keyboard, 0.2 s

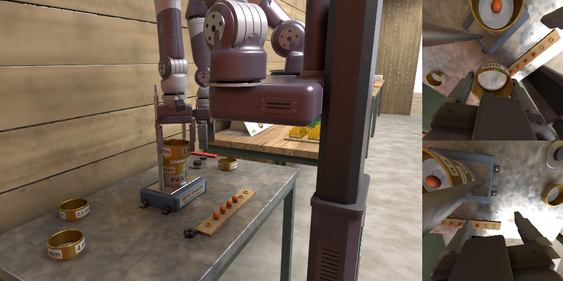R -17 267 1037, 1 100 -1, 24 1 97, 94. L -103 233 850, 0 100 0, 100 0 8, 81. Base. Camera 1210, 0 24 97, 100 2 0

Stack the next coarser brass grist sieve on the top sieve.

R> d19 f18 w38 q6 L> d10 r17 w39 x11
